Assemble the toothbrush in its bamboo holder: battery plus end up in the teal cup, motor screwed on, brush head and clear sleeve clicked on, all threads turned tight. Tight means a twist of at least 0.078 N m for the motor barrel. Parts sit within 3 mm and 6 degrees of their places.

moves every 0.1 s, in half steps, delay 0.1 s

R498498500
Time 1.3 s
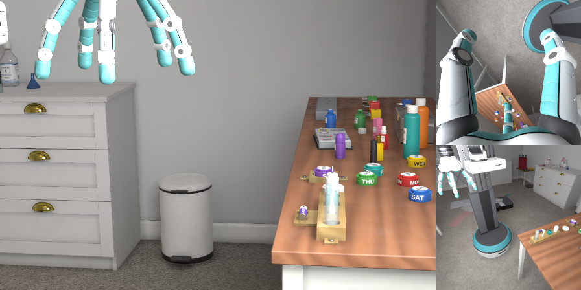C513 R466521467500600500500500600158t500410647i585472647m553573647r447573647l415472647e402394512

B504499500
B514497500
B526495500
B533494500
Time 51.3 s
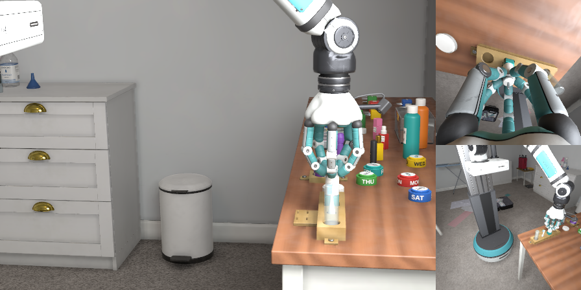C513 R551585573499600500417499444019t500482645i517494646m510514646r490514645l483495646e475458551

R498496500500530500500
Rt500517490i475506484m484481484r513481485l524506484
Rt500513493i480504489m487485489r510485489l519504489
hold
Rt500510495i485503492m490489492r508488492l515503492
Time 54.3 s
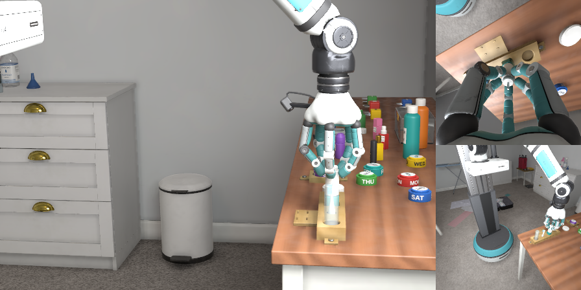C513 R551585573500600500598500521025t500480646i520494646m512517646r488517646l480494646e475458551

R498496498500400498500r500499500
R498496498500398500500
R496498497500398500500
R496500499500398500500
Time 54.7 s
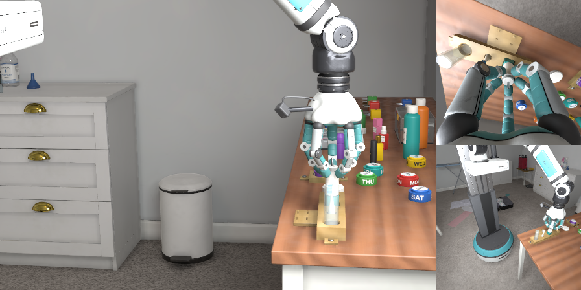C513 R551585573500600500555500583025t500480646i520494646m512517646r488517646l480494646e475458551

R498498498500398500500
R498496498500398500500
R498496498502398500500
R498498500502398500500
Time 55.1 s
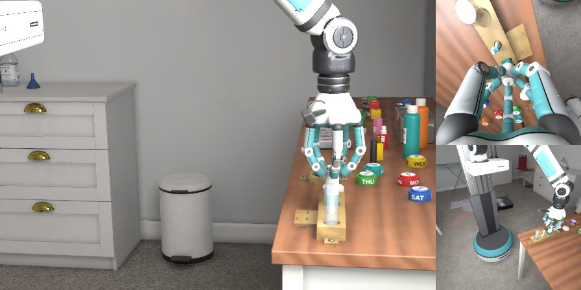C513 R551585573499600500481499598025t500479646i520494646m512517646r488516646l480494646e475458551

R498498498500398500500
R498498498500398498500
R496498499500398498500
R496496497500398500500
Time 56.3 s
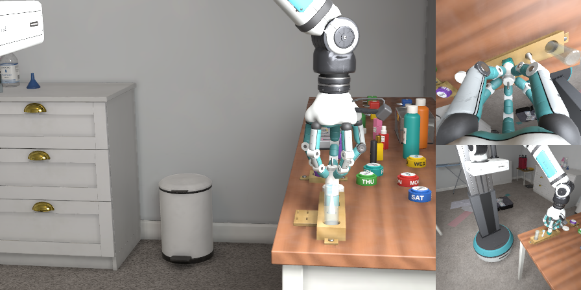C513 R551585573499600500400499495025t500479646i520494646m512517646r488516646l480494646e475458551

R498496498500504500500i497501501m498496501r502497501l503501501
Rm498496500l504501500
R498498500500506498500i495501500m497496500r504496500l505501500
R498498500500524498500t500505498i494502497m496495497r504495497l506502497
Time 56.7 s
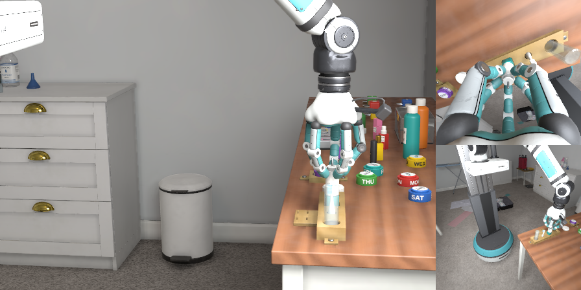C513 R551584573499600500400499498023t500478647i519494648m511515648r489515648l481494647e475458551

R498498498500544500500t500513494i483505490m490486490r510486490l517505490
R500500498500570500500t500519489i474509481m484478481r516478481l526508481
R498498498500590500500t500520488i471509479m482476479r518476479l528509479
R496498497500598500500i472509480m483477480r517477480
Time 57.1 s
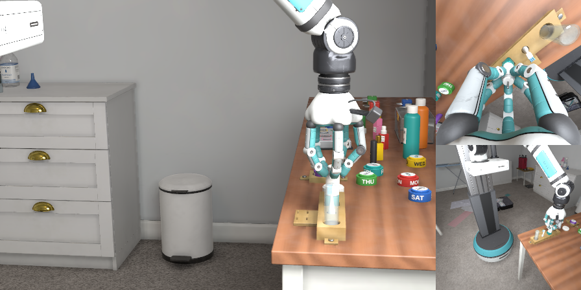C513 R551585573499600501411499546019t500481646i517494646m510514646r490513646l483494646e475458551

R498498498500602500500
R498498498500602500500
R498496498500600500500l527509480
R498496498500600500500
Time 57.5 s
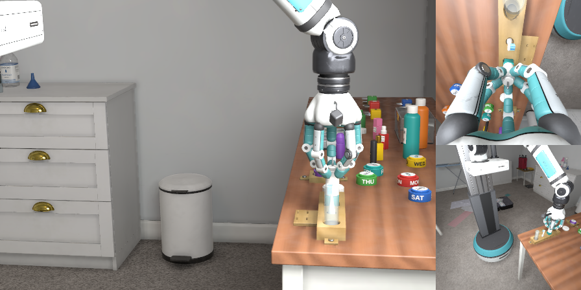C513 R551585573500600501468499595019t500481646i517494646m510514646r490513646l483495646e475458551

R498498500500602500500
R498498500500602500500
R496496497500600500500
R496496497500600500500
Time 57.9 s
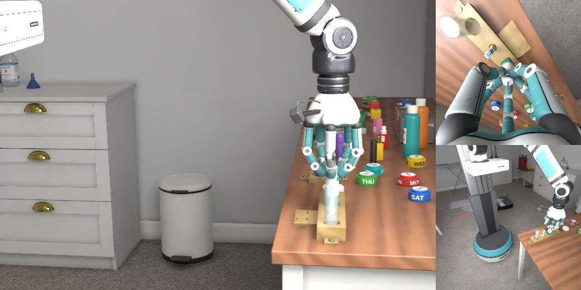C513 R551585573500600500543500590019t500481646i517494646m510514646r490513646l483495646e475458551

R498498498500602500500
R498498498500602500500
R496498499500602500500
R498498500500600500500
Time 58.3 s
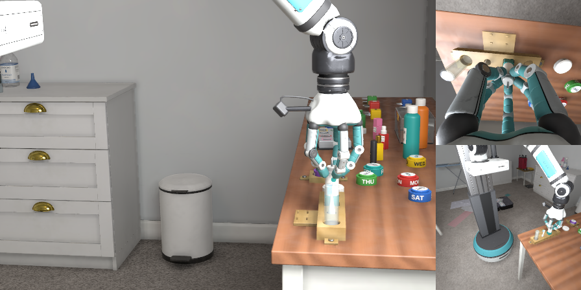C513 R552585573500600500594500534019t500481646i517494646m510514646r490513646l483495646e475458551

R498498498500600500500
R498498498500602500500
R496496497500602500500
R496496497500600500500
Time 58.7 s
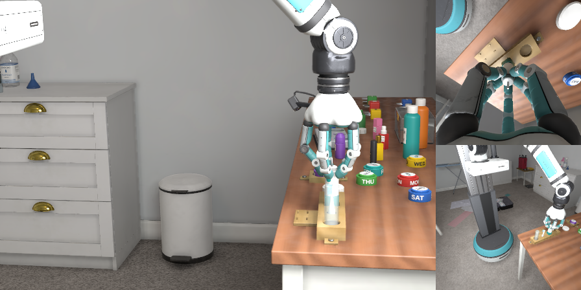C513 R552585573500600499591500459019t500481646i517494646m510514646r490513646l483495646e475458551

R498496498500598500500
R498496500500580498500
R498498500500558498500
R498498500500542500500
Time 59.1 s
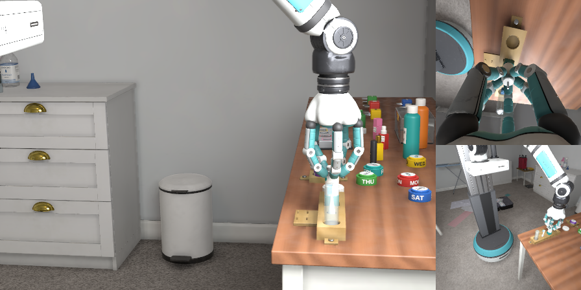C513 R552585573500600499551499414019t500481646i517494646m510514646r490513646l483495646e475458551

R498496498500532500500
R498496498500528500500
R498498500500526500500
R498498500500526500500
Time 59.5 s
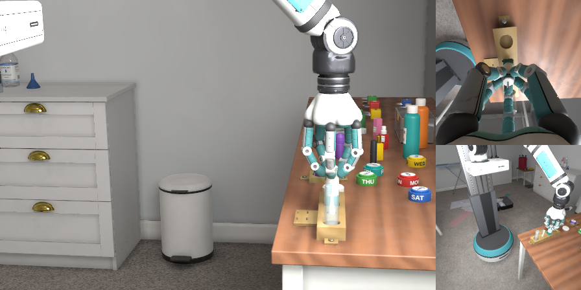C513 R552585573500600499531499405019t500481646i517494646m510513646r490514646l483495646e475458551

R498496500500526500500
R498496498500516500500
hold
hold
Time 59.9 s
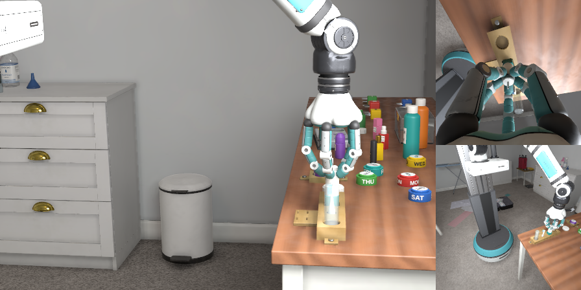C513 R552585573499600499519499402019t500481646i517494646m510513646r490514646l483495646e475459551

R496498499502510498500
R496498499502520498500t500520488i473510481m482478481r517478481l527509482
R498496500500522500500
R498496500500522500500
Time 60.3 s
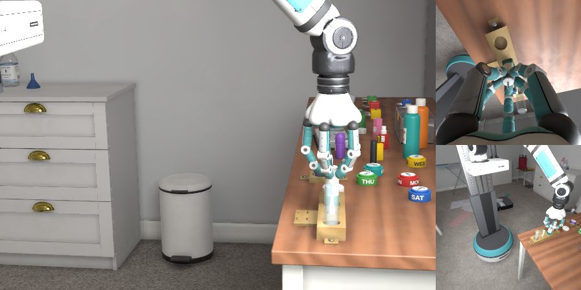C513 R551585573500600500507500400019t500481646i517494646m510514646r491514646l483495646e475458551

R498498500500524500500
R498498498500522500500
R498496498500514500500
Ri473511481r515476481l527506482
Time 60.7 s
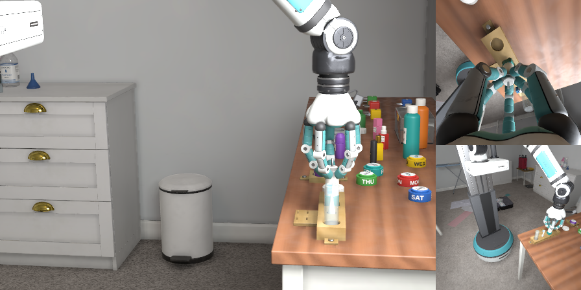C513 R551585573500600499494499400019t500482646i517494646m511513646r492515646l483496646e475458551

hold
Ri474512481m480479481
hold
R498496500500508500500
R498498500500514500500
R500498500500516500500i474513481m479479480r514475481l527504482
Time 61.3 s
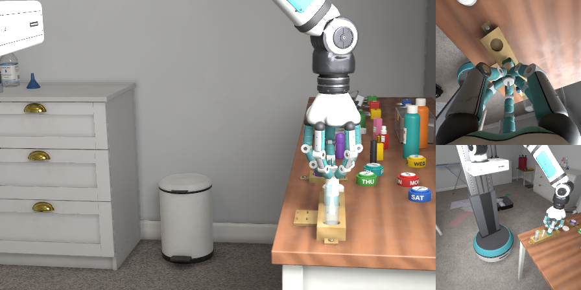C513 R551585573499600499490499401019t500482646i517494646m512513646r492515646l483497646e475458551

R498496500500516500500
R498496500500512500500
Ri474514480m477480480r512474481l528502482
hold
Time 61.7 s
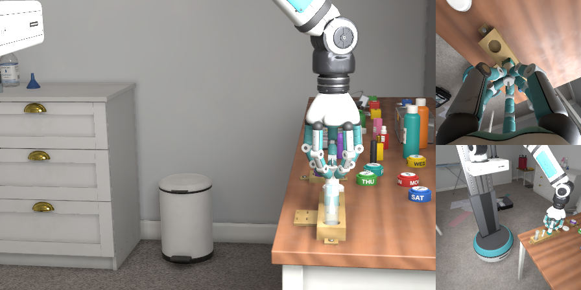C513 R551585573499600499481499402019t500482646i517493646m512513646r493515646l483498646e475458551

Ri474515480m477481480r511473481l528500482
hold
R498496500500508500500
R498496500500516500500i475516480m476481480r510473481l529499482
R498496500502518500500
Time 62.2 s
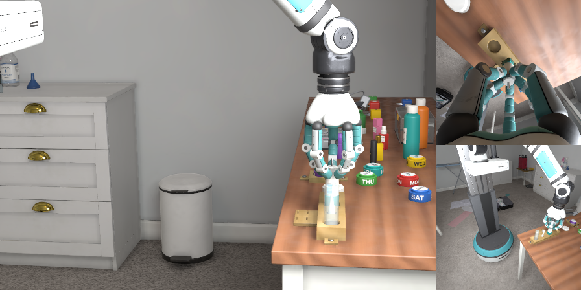C513 R551585573499600499477499403019t500482646i517493646m512513646r493515646l483498646e475458552

R498496500502518500500
Ri476518480m475482479r509472481l529497481
Rt501519488i476519480m474482479r508471481l529495481
R498496500500504500500
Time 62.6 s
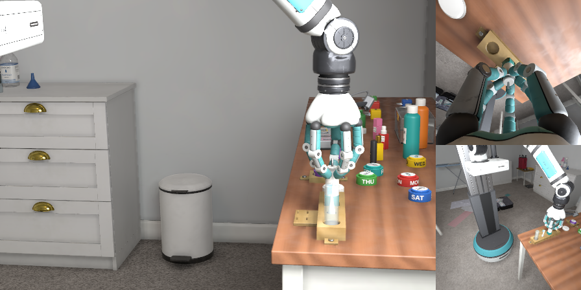C513 R551585573499600500470499404019t500482646i517492646m513512646r494516646l483498646e475458551

Rt501519488i476520480m473483480r507471481l530494482
Rt501515491i479514485m481484485r509478486l524499486
Rt500505497i493506496m492495496r502492496l508499496
R498496500500502498500t500499500i501500500m500501500r499500500l500499500
R498498500500500498500r499500500l500499500
R498498500500500500500t500499500m500501500r499500500l500499500
R498494498500498500500i501500499l500499499
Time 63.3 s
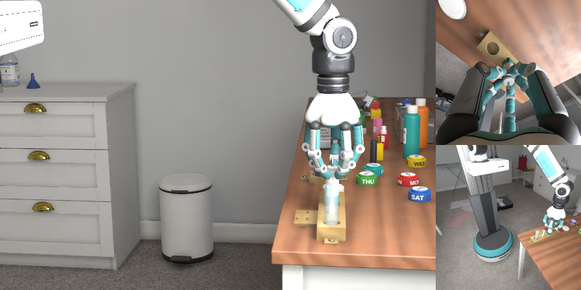C513 R551585573500600499471499404024t500480646i518491647m514514647r493518647l480499646e475458551

R498488498500496500500t500497499i503500499m501502499r498501499l498498499
R498474498500488500500t500493500i508499500m503507499r493505499l493495500
R498460500502482500500t500490501i510498501m505511500r489509499l489492500
R496458497502480500500t500489501i510498501m505511500l490493501
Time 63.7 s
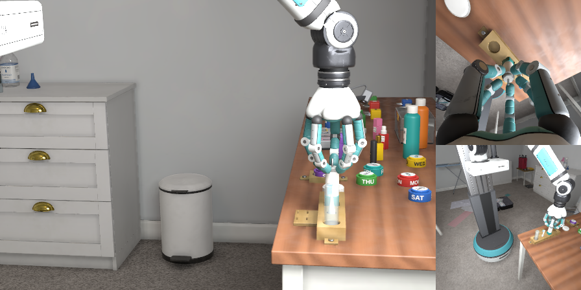C513 R552580574500600500479500402036t500473646i524491646m516519646r487522646l475494646e474454551

R496462497500482500500t500494500
R498476498500488500500t500497500i504500500r497502501
hold
hold
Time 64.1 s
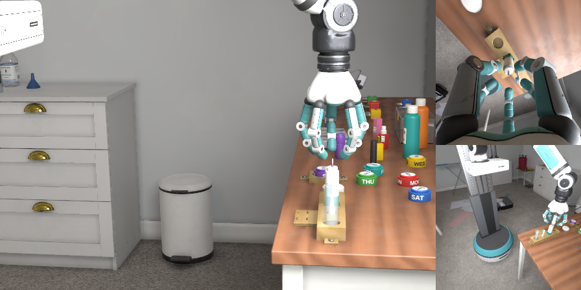C513 R552575573500600500488500401050t500467646i531490647m520526646r481527647l469490647e473451551

hold
Ri501500500m500500501
Rt500492503i512496503m504507503r495506502l488496503
Rt500475506i537488504m515521506r485521505l463488504
Rt500457504i561480495m525535503r475535503l438480495
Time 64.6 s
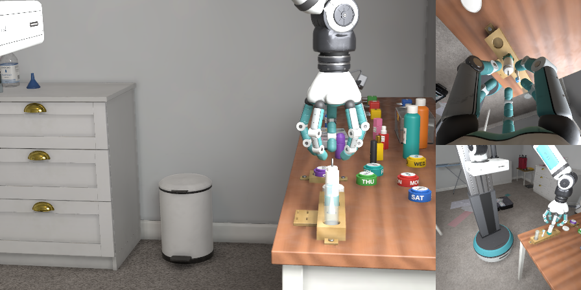C513 R552575573500600500488500401058t500463648i537488649m522530648r478530648l463488648e473451551

Rt500456498i566479482m526536498r474536498l434478482
Rt500467494i548485479m520528494r480528494l452484479
Rr489515495
Ri510496491l489497491
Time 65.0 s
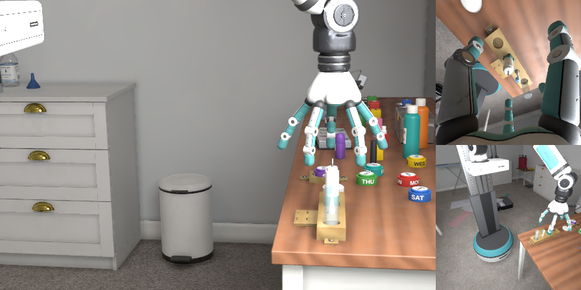C513 R552575573500600500488500401154t500414648i607466635m550569648r451569648l394465635e473451551

hold
Ri502499498r499501500
Ri504499496
Rt500505500i503499497m499498500r501498500
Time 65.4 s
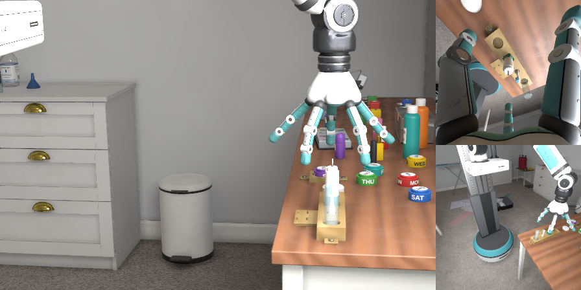C513 R552575573500600500488500401158t500410646i610464632m553573646r447573646l387464629e473451551

R497496493500496500500t500508500m497495500r504495500
R496496487500492500500t500511500m495493500r505492500
R495496483500480500500t500511500m494492500r506492500
R495494483500470500500t500508500m494492500r506492500
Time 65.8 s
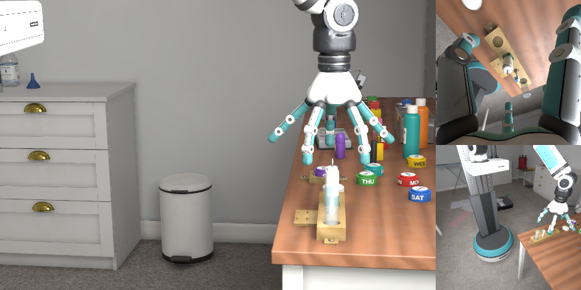C513 R551575572500600500493500400147t500420647i610464632m549567647r452566647l387464629e473450550

R495494483500464500500t500506500m494491500r506491500
R495496485500464500500t500504500m493491500r506491500
R495496485500464500500t500505500m493491500r507491500
R495496485500464500500t500506500m493491500r507491500
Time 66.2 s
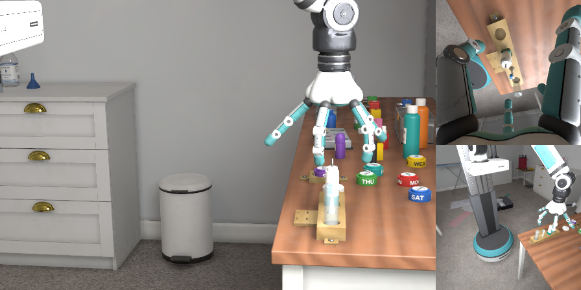C513 R551574569500600500520500402124t500428647i610464632m541556647r459556647l387464629e473448548

R495496485502464500500t500507500m493491500r507491500
R495496485502464500500t500508500m493490500r507491500
R497496485500466500500t500508500m493490500r507491500
R497496485500466500500t500508500m493490500r507490500
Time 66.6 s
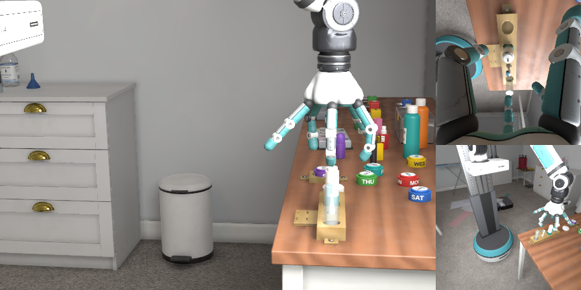C513 R550574566499600500546501411100t500437647i610464632m533545647r467545647l387464629e473447547

R495498485500464500500t500508500m493491500r507490500
R495500485500464500500t500508500m493491500r507490500
R495504485500464500500t500509500m493490500r507490500
R496504487500464500500t500510500m493490500r507490500
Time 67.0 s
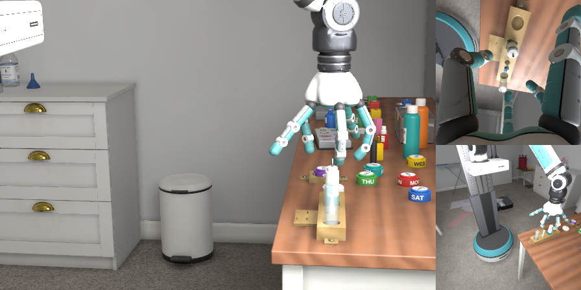C513 R550574563499600500569500427075t500447647i610464632m525534647r476534647l387464629e473447545

R496506489500466500500t500511500m493490500r507490500
R496508489502466500500t500511500m493490500r507490500
R496510491502464500500t500511500m493491500
R497510493500464500500t500511500m496495500r504495500
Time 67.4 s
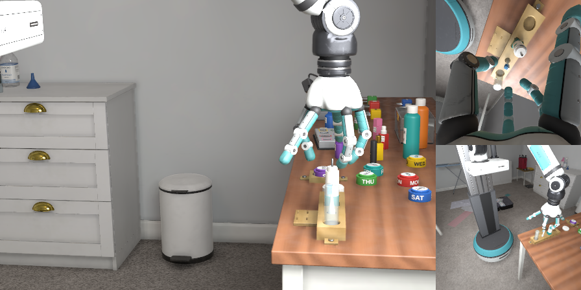C513 R549576561499600501586501449048t500460647i610464632m517523647r484523647l387464629e474448544

R499510494500464500500t500512500m497496500r503496500
R499510496500466500500t500512500
R497516495500472500500t500503498m497496498r503496498l501500501
R496520497500478498500t500512493i501500499m492489493r508489493l504501503
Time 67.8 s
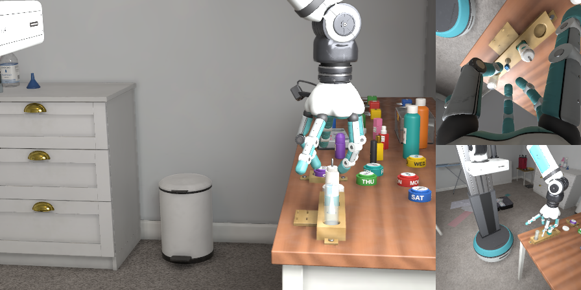C513 R549579560499600500596501471032t500473647i610464632m513518647r487519647l387464629e474449544

R498516498500488498500t500502500i503499497m501500500r500500499l501500500
R498512498t500505499i502499498m498497498r502497498l501500500
Rt500512495i501500500m494492495r506492495l503501503
R496502497t500523485i497501503m487483487r512483487
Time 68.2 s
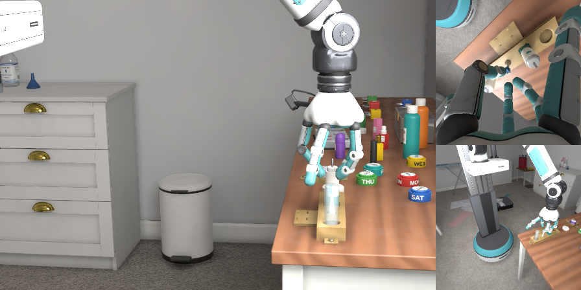C513 R549583560499600500598501481020t500480644i609464632m510513644r490514644l389464630e475452544

R498498500t500516490i494502505m491488491r509488491l506502505
Rt500487508i504499496m507512506r493511506l496499497
hold
Rr494512507
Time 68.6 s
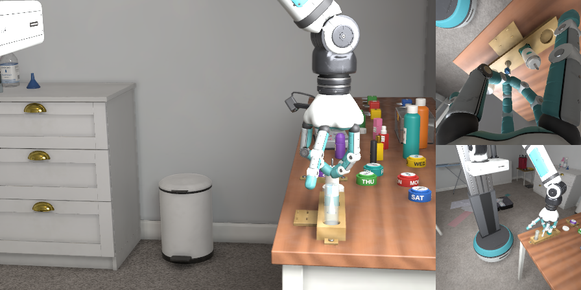C513 R549583560499600500598501481008t500487641i608465633m508509642r492509642l390465632e475452545

hold
Rm501502501
R496500497
R496514497
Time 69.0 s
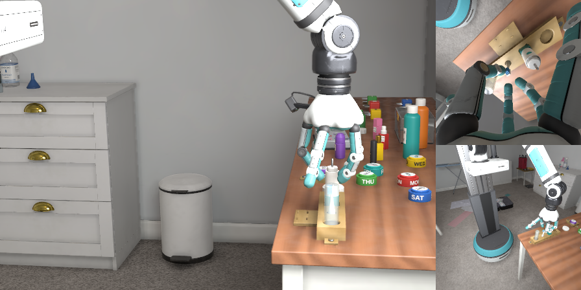C513 R549583560499600500598501480027t500478646i613463629m513518646r487517647l388464630e475452545

R497530495
R499540496
R496546497
R498538500
